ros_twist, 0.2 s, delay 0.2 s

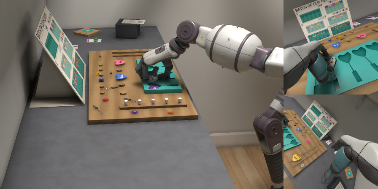R 537 -547 283, 0 0 -100, 100 0 0, 119, tips 21 -14 152, 30 130 154, 6 130 155. L 721 -86 34, -7 -26 -96, -93 36 -3, 16, tips 25 -32 134, 26 -82 135, 8 -54 85. Camera 1542 1374 696, -43 -81 -40, -88 47 0

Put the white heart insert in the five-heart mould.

right_twist: {linear: {x: 0.000, y: 0.000, z: 0.000}, angular: {x: 0.00, y: 0.00, z: 0.00}}
right_gripper: {position: 0.119}
right_thumb: {thumb_x: 0.000, thumb_y: 0.000, thumb_z: 0.000}
right_index: {index_x: 0.000, index_y: 0.000, index_z: 0.000}
right_middle: {middle_x: 0.000, middle_y: 0.000, middle_z: 0.000}
left_twist: {linear: {x: -0.001, y: 0.001, z: 0.004}, angular: {x: 0.00, y: 0.00, z: 0.00}}
left_gripper: {position: 0.016}
left_thumb: {thumb_x: 0.000, thumb_y: 0.010, thumb_z: 0.000}
left_index: {index_x: 0.000, index_y: -0.015, index_z: 0.001}
left_middle: {middle_x: 0.000, middle_y: 0.000, middle_z: 0.000}
